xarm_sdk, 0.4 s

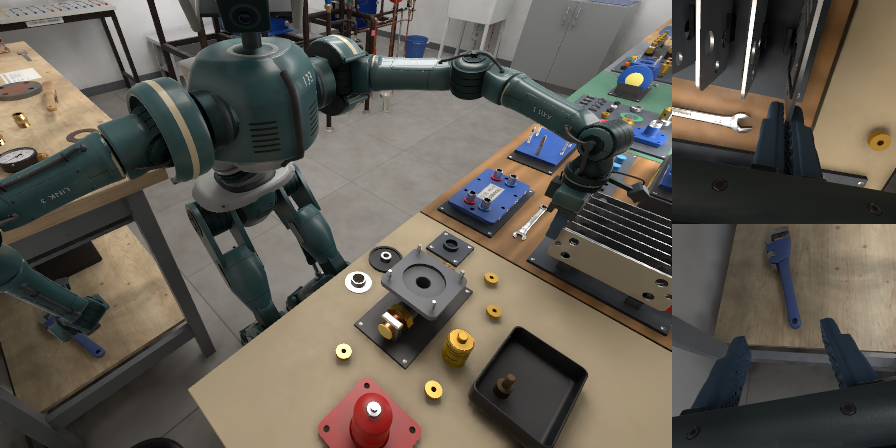R -139 -527 578, -70 -18 -69, -25 97 0, 60. L 625 288 867, 2 0 -100, -2 -100 0, 3. Base. Camera 669 -407 1354, -52 53 -67, 71 71 1
right.set_servo_cartesian([-139.0, -527.2, 578.3, 179.9, -46.5, -165.6])
right.set_gripper_position(460)
left.set_servo_cartesian([624.6, 287.8, 867.2, -179.8, -1.4, -0.9])
left.set_gripper_position(26)
base.move(0.0, 0.0, 0.0)

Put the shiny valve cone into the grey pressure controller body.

right.set_servo_cartesian([-138.6, -527.1, 578.6, 179.9, -46.5, -165.6])
left.set_servo_cartesian([624.9, 288.5, 856.0, -179.7, -1.0, -0.9])
left.set_gripper_position(0)
base.move(0.1, 0.0, 0.0)
